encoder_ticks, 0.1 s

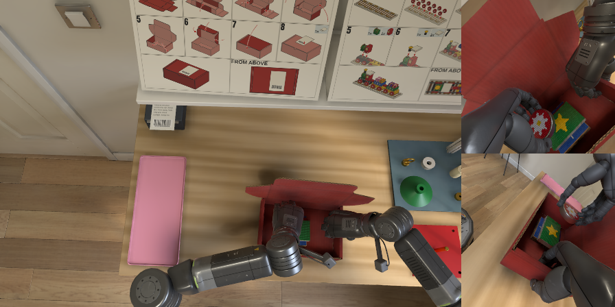R joints 79 26 -74 70 97 -70 -52, 561 -76 26, 0 -9 -100, 1 100 -9, 4, tips 14 36 123, 20 55 124, 4 57 124, -13 58 122, -28 58 109. L joints 80 30 -72 103 45 -84 61, 553 73 107, 0 0 -100, -99 12 0, 50, tips 15 -14 125, 21 -79 126, 4 -79 126, -13 -72 121, -27 -75 109. Torso joints 209. Base. Camera 369 202 1163, 33 6 -94, 16 -99 -1
2944,2345,1201,2848,3146,1254,1454,4,14,36,123,20,55,124,4,57,124,-13,58,122,-28,58,109,2961,2392,1231,3225,2562,1089,2738,50,15,-14,125,21,-79,126,4,-79,126,-13,-72,121,-27,-75,109,209,0,0,2048

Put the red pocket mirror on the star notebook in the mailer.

2940,2345,1198,2847,3145,1255,1454,0,17,56,115,20,47,121,4,53,122,-12,55,121,-28,58,109,2926,2353,1200,3191,2509,1122,2763,35,16,-28,123,21,-69,124,4,-74,125,-13,-72,121,-27,-75,109,208,0,0,2048
